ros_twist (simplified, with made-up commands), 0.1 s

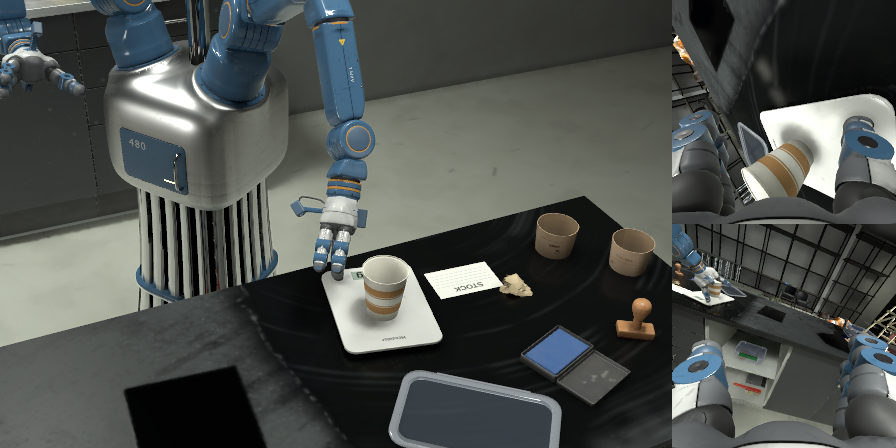R 421 -51 1238, 55 84 -7, 82 -51 28, 115, tips 0 -72 116, 15 70 117, -15 70 117. L 443 613 1085, 63 22 -75, -71 -24 -67, 115, tips 0 69 117, 15 -71 117, -15 -71 117. Camera 1559 1201 2059, -72 -38 -58, -48 87 3

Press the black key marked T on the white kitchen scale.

right_twist: {linear: {x: 0.000, y: 0.000, z: 0.000}, angular: {x: 0.00, y: 0.00, z: 0.00}}
right_gripper: {position: 0.115}
right_thumb: {thumb_x: 0.000, thumb_y: 0.000, thumb_z: 0.000}
right_index: {index_x: 0.000, index_y: 0.000, index_z: 0.000}
right_middle: {middle_x: 0.000, middle_y: 0.000, middle_z: 0.000}
left_twist: {linear: {x: 0.000, y: 0.000, z: 0.000}, angular: {x: 0.00, y: 0.00, z: 0.00}}
left_gripper: {position: 0.115}
left_thumb: {thumb_x: 0.000, thumb_y: 0.014, thumb_z: -0.007}
left_index: {index_x: 0.000, index_y: 0.000, index_z: 0.000}
left_middle: {middle_x: 0.000, middle_y: 0.000, middle_z: 0.000}
